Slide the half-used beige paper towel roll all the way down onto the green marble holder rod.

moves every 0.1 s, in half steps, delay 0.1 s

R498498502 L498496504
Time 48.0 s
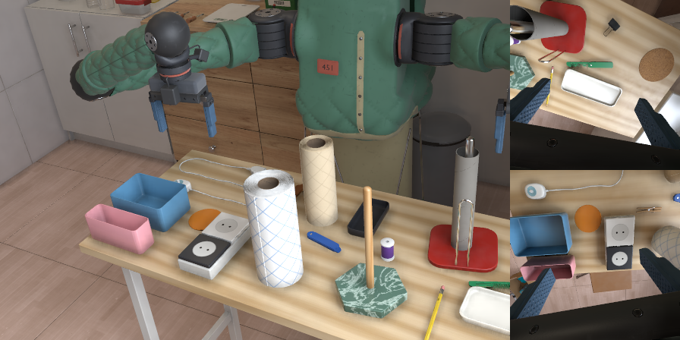C532 R445658550500600500592500462110e374656639 L603652486500600500592500462110e693651557

R510496503e505494491
R531492504e509472489 L498496502
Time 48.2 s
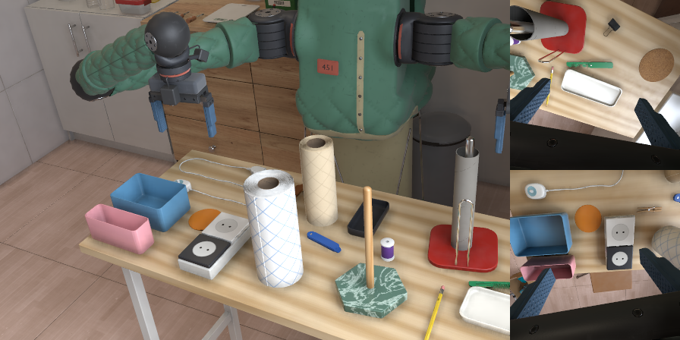C532 R446658549500600500592500462110e375655639 L603652486500600500592500462110e693651557

R559488507e514442486
R586486508e522414483
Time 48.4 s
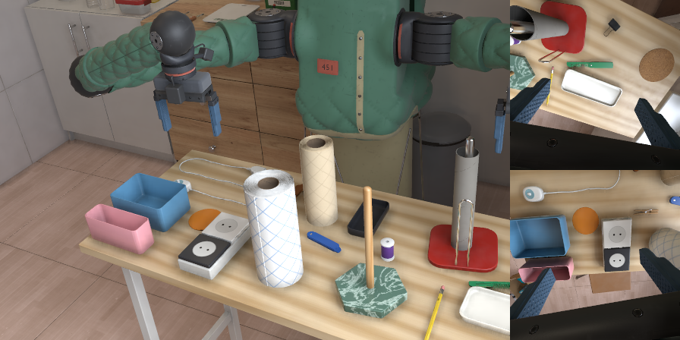C532 R451657550500600500592500462110e376649638 L603652486500600500592500462110e693651557

R600484508e530400480
R604484509e538392479
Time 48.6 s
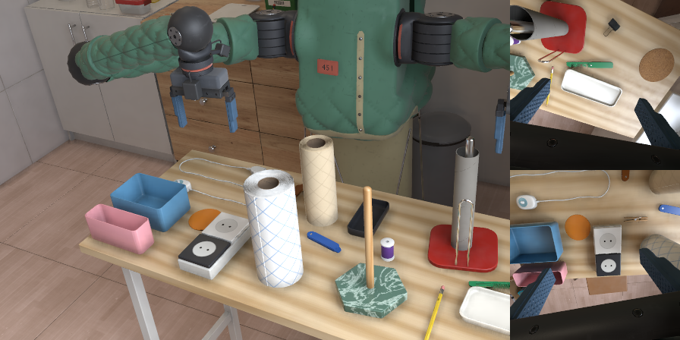C532 R462656550499600500592501462110e378638637 L603652486500600500592500462110e693651557

R604486509e545414468
R604488509e549446454
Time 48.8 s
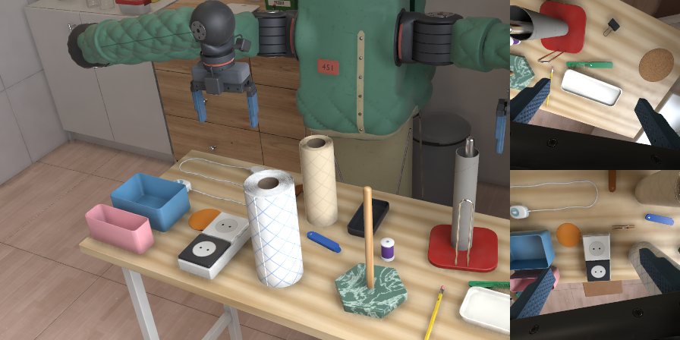C532 R473654551499600500592501461110e383628635 L603652486500600500592500462110e693651557

R608492509e553472439
R606494507e553482437
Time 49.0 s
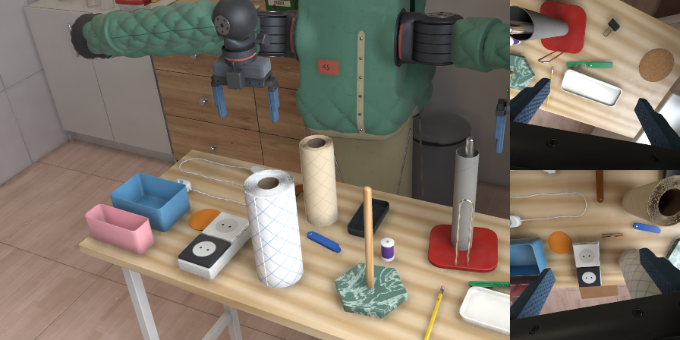C532 R484654552499600500592501461110e388624629 L603652486500600500592500462110e693651557

R608498509e557486435
R602504510e557490437
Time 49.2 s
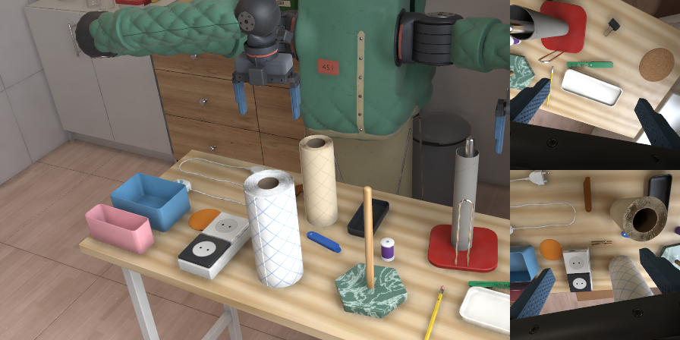C532 R495654552499600500592501461110e393621623 L603652486500600500592500462110e693651557

R594510509e553496441
R575514507e546502450
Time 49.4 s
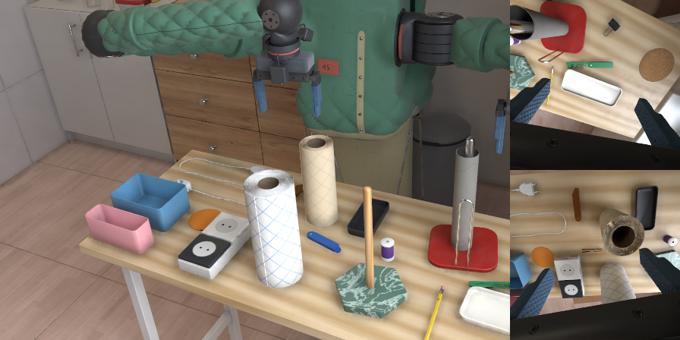C532 R505655553499600500592501462110e399620618 L603652486500600500592500462110e693650557

R555516507e534508462
R537516506e525510471
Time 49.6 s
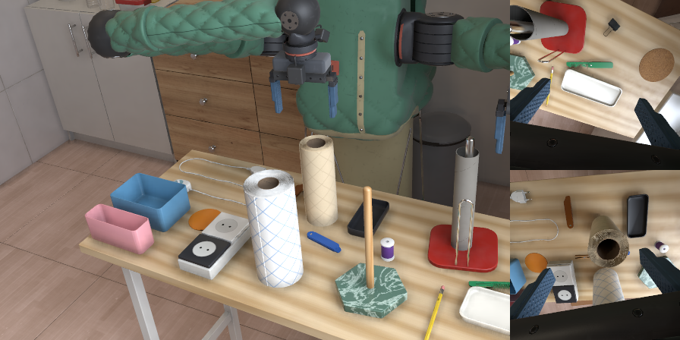C532 R512657553499600500592501461110e403620614 L603652486500600500592500462110e693651557

R519510504
hold
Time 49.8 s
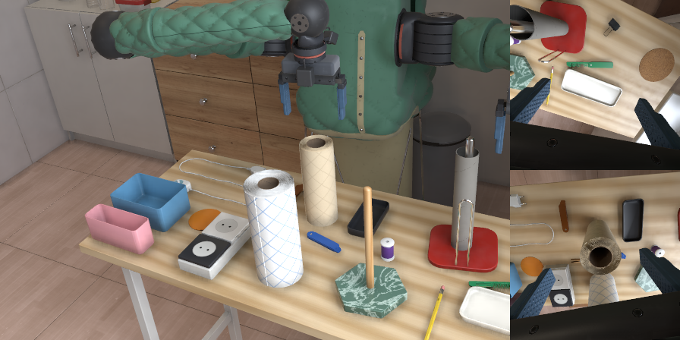C532 R514659553500600500592500462110e404620613 L603652486500600500592500462110e693651557

hold
hold
hold
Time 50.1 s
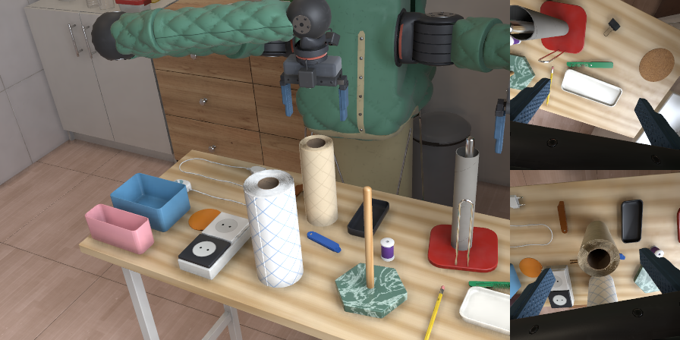C532 R514659553500600500592500462110e404620613 L603652486500600500592500462110e693651557

hold
R498496504
hold
R498496504
R498496504
hold
R498500502
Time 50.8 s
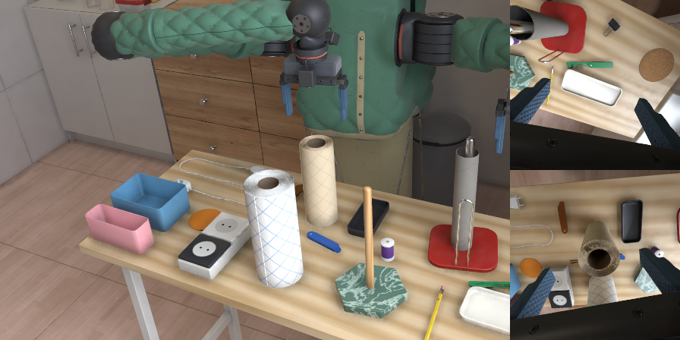C532 R514658554500600500592500462110e404620613 L603652486500600500592500462110e693651557

R498516496
R497534490
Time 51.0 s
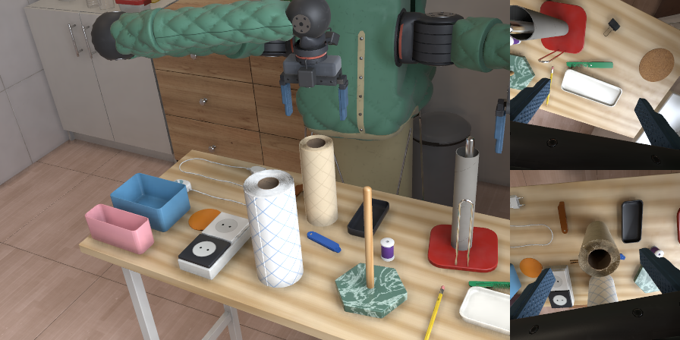C532 R514660553500600500592500462110e404621613 L603652486500600500592500462110e693651557

R496556484
R496568482
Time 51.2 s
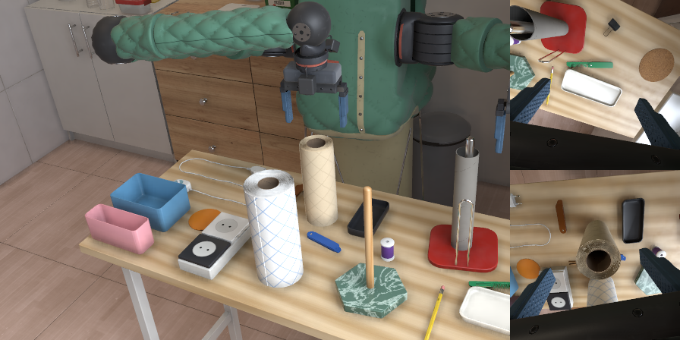C532 R514665551500600500592500462110e404624611 L603652486500600500592500462110e693651557

R497570488e500542484
R500558496e499532488
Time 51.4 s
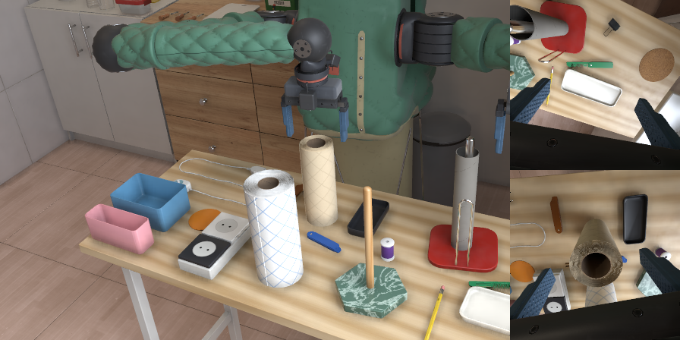C532 R513673550500600501592500462110e403628610 L603652486500600500592500462110e693651557

R500540502498500498500
R500526502
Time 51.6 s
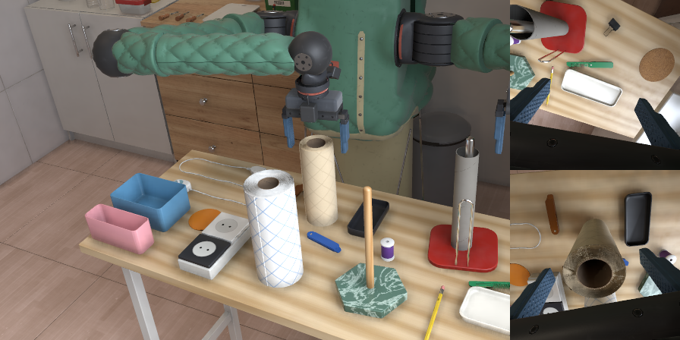C532 R513678549500600500592500462110e403630610 L603652486500600500592500462110e693650557

R498512502
hold
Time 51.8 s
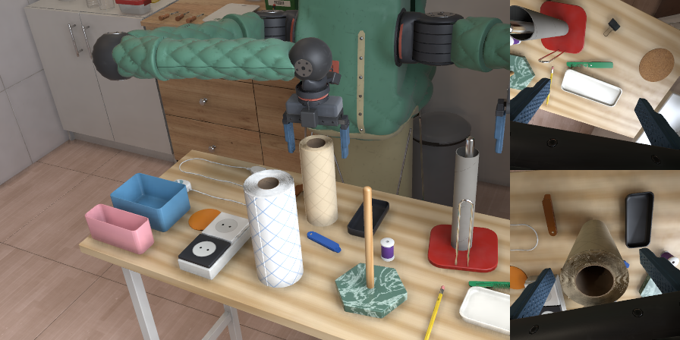C532 R513680549500600500592500462110e402631610 L603652486500600500592500462110e693650557

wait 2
R498496502500500500460
R498496502500500500460
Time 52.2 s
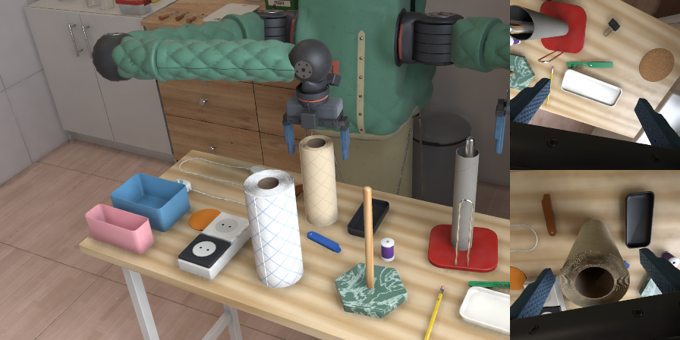C532 R513680549500600500592500462110e402631610 L603652486500600500592500462110e693650557

R500496502500500500460
R500496502500500500460
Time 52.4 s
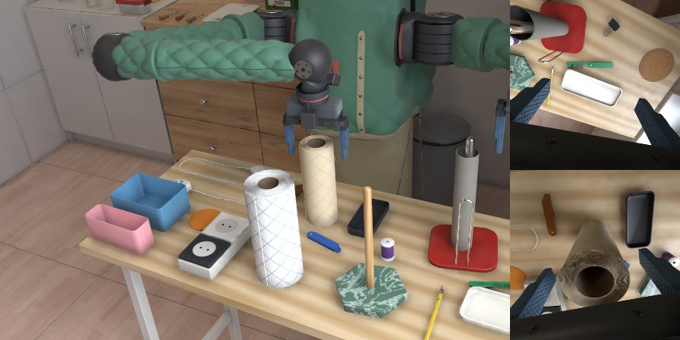C532 R513680549500600500592500462087e402631610 L603652486500600500592500462110e693650557

R500498504500500500478
R498498504
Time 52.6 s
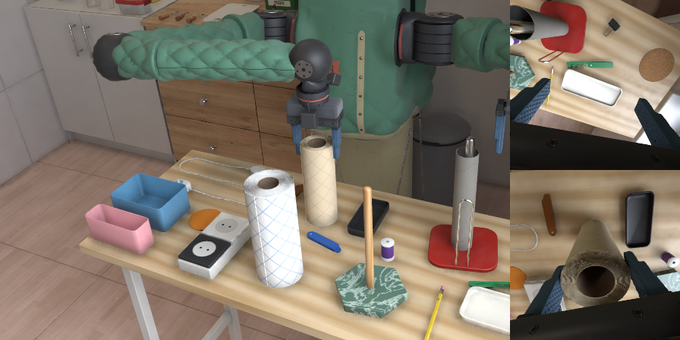C532 R513680549500600500592500462069e402631609 L603652486500600500592500462110e693650557

R498494502
R498478502
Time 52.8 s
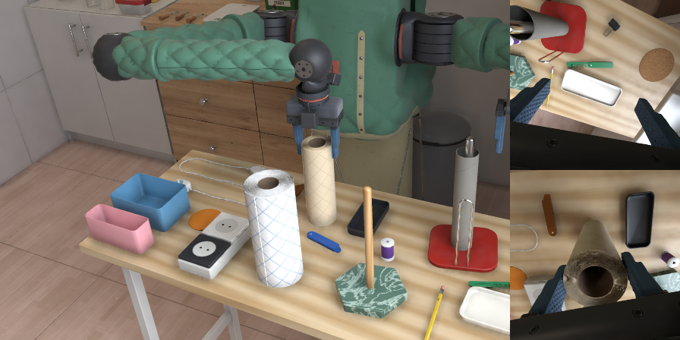C532 R513680549500600500592500462066e402631610 L603652486500600500592500462110e693650557

R500456502
R500428502
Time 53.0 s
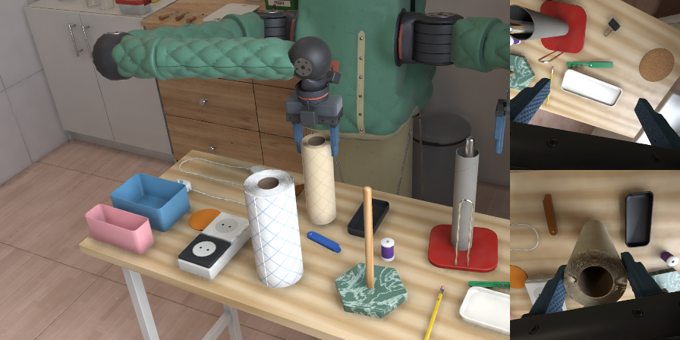C532 R513676549500600500592500462066e403630610 L603652486500600500592500462110e693650557

R500408500500502500497e518460500
R503392490498504500500e524450499
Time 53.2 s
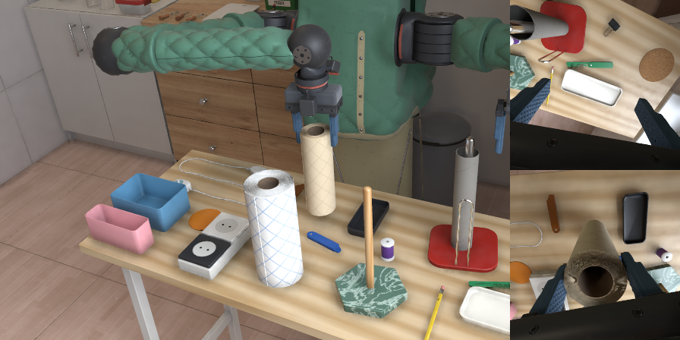C532 R513667549501600500592500461066e404625611 L603652486500600500592500462110e693651557

R503392477500506500500e533450492
R506392463500508500500
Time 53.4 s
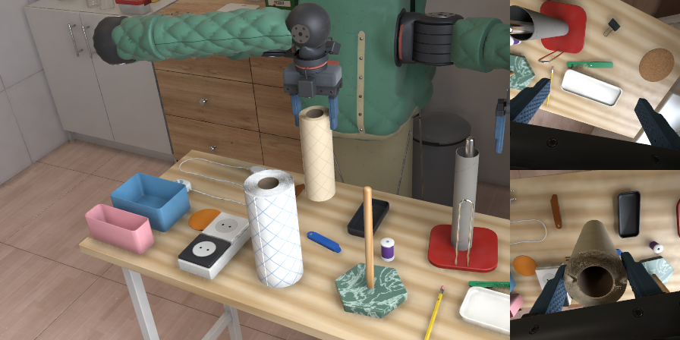C532 R514656547500600500591500459065e407619611 L603652486500600500592500462110e693651557

R508396451500510500496
R511404440500512500509
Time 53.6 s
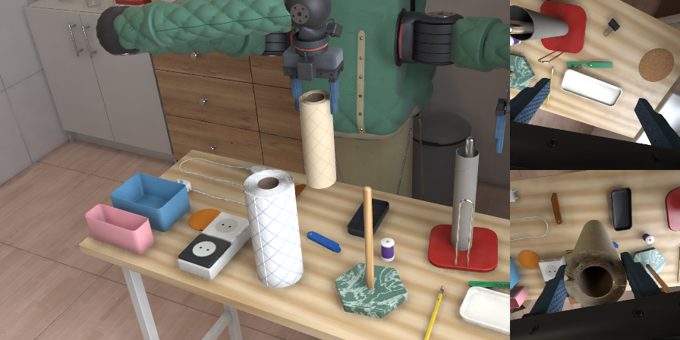C532 R515645541500600500590500456064e411614609 L603652486500600500592500462110e693650557

R512412434500512500500e564454476
R512412430498512502500e573428487
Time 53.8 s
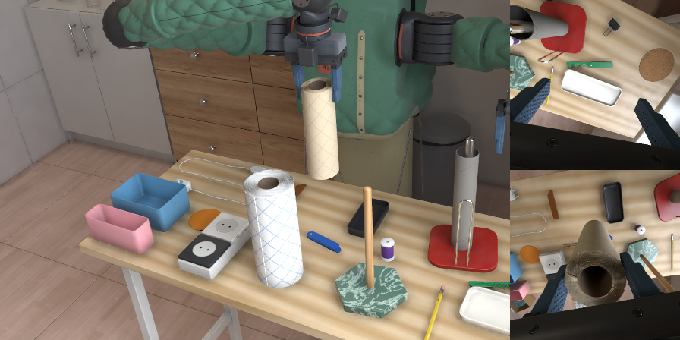C532 R516636534501600501588500452064e417609607 L603652486500600500592500462110e693651557

R510432446498510502500e563440490
R505462475
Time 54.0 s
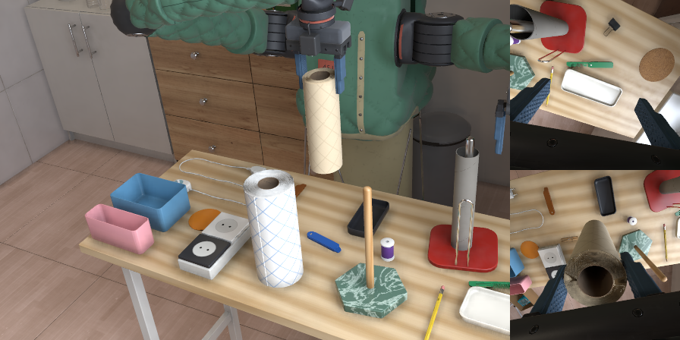C532 R518628528500600501586501449065e423601607 L603652486500600500592500462110e693650557

R498492496
hold
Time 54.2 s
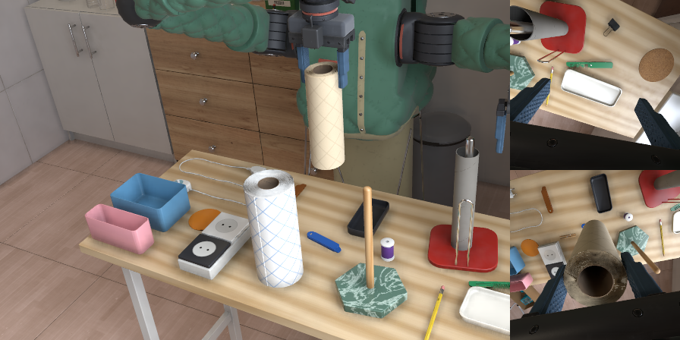C532 R518627527499600501586501448066e424600607 L603652486500600500592500462110e693651557

hold
hold
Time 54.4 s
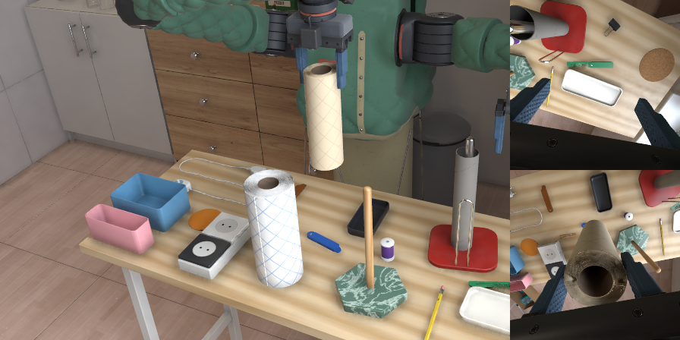C532 R517628527500600500586501448066e424600607 L603652486500600500592500462110e693650557

R505486489
R509472475500502500500
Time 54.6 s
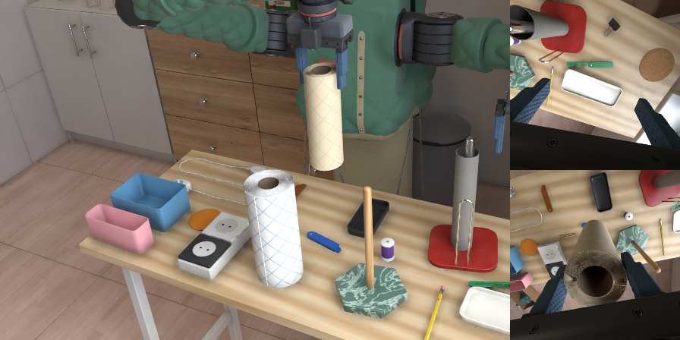C532 R518627526500600500586500448066e425600607 L603652486500600500592500462110e693651557

R517458454500506500500
R521448439500508500500e579470472
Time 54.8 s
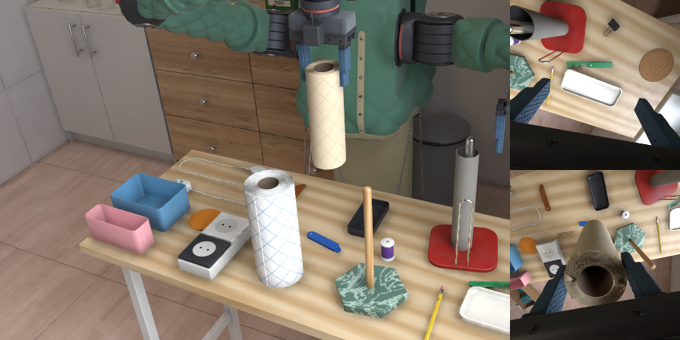C532 R519623521500600501585501447066e430599605 L603652486500600500592500462110e693651557

R525442426498510500500e598456476
R527436420498510500500e609466469
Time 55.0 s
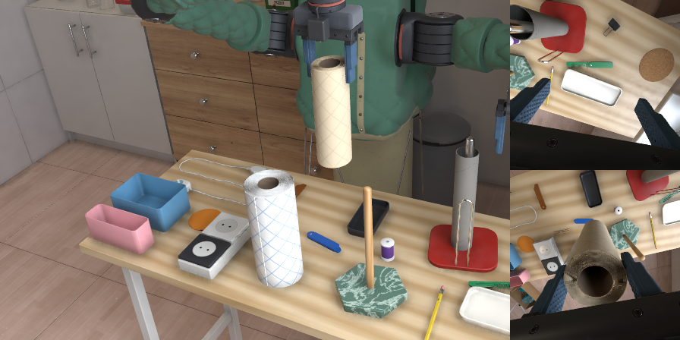C532 R522617513500600501583501444066e439593603 L603652486500600500592500462110e693651557

R530448416498508500500e615492454
R528462412498506500500e618510447
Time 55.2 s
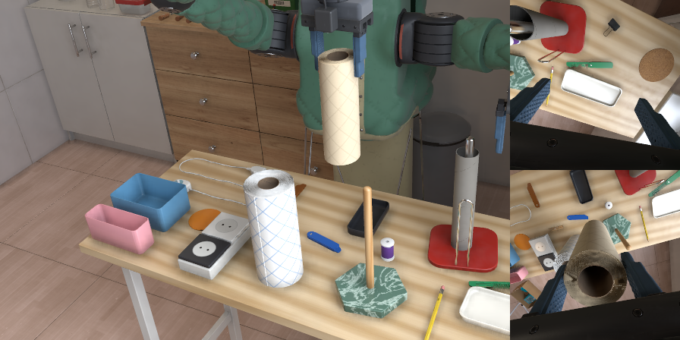C532 R525611504500600501581501441066e449591600 L603652486500600500592500462110e693650557

R526480416e619520449
R522492429
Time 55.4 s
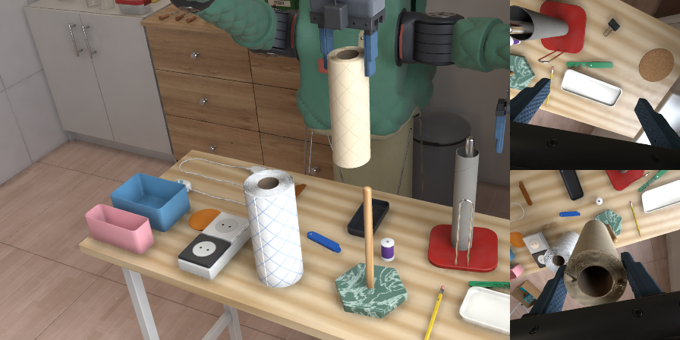C532 R528609495500600501580500440066e460592596 L603652486500600500592500462110e693650557

R518500445
R513504460
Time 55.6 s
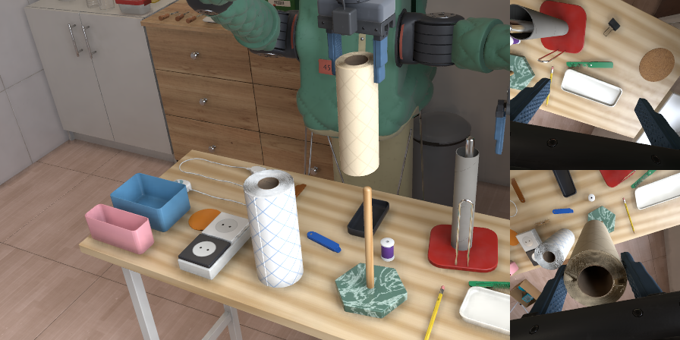C532 R530609488500600501580501440066e468593593 L603652486500600500592500462110e692650557

R505516477
R503530488
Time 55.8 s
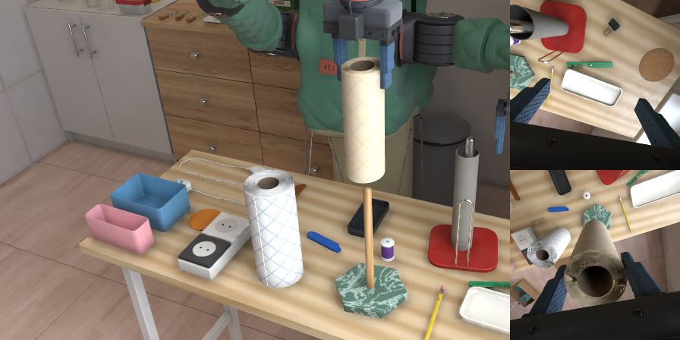C532 R532611485500600501580501440066e472595591 L603652486500600500592500462110e692650557

R498536496
R498542502
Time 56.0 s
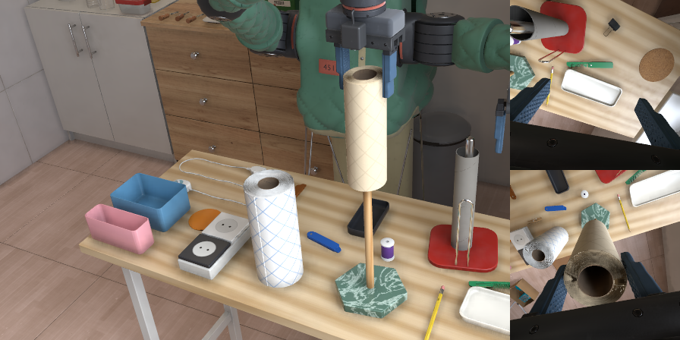C532 R532615484500600500580500440066e470597590 L603652486500600500592500462110e692650557

R498554504
R500570504
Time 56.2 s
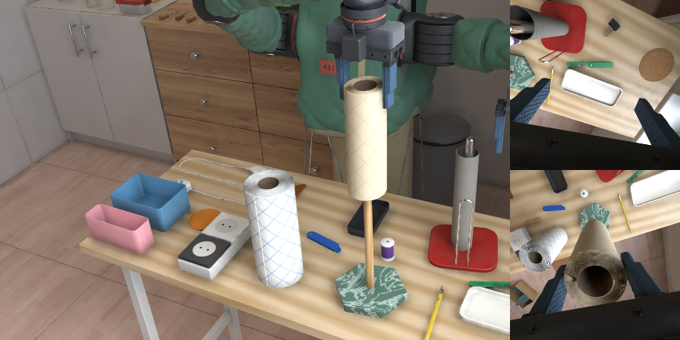C532 R532621484500600500580500440066e467599589 L603652486500600500592500462110e693650557

R500586502
R498598502
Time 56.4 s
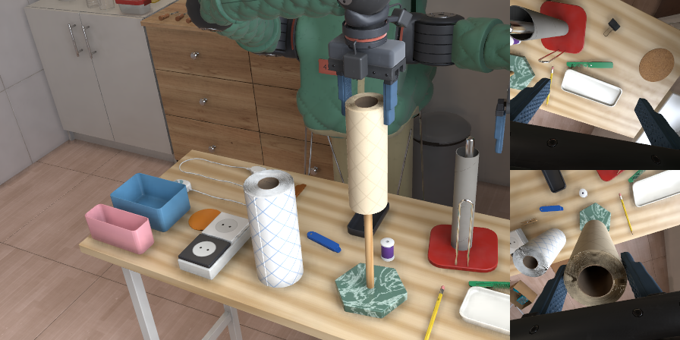C532 R532629484499600500580500440066e464602588 L603652486500600500592500462110e693650557

R498604504e479554478
R498604504e482552482
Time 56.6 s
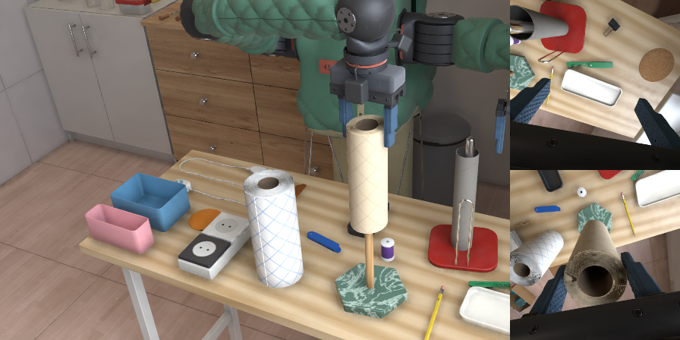C532 R532641484500600500580500440066e460607587 L603652486500600500592500462110e693650557

R498602504
R500604504
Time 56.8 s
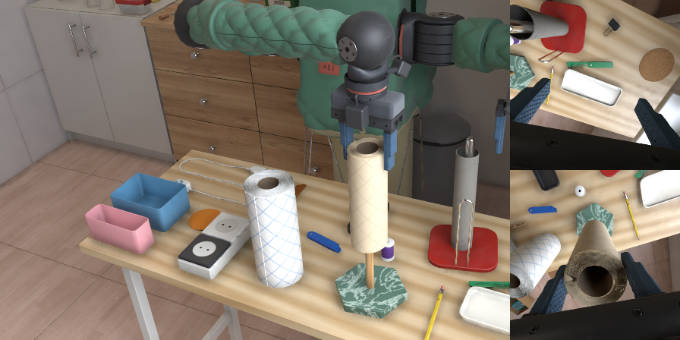C532 R532652484499600500580500440066e456611586 L603652486500600500592500462110e693650557

R500596504
R498584502
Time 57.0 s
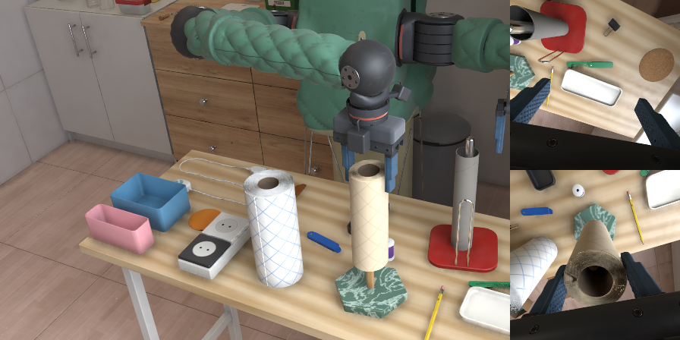C532 R532663484499600500580500440066e454616585 L603652486500600500592500462110e693650557

R498564504
R498546504
